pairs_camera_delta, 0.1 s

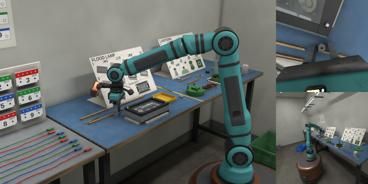R -111 110 1711, 0 93 36, -24 35 -91, 38. Base. Camera 730, 1 -93 -36

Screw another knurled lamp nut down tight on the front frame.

position x=+0 y=+0 z=+0 grip=-38 | base forward=+0 left=+0 turn_left=+0.0
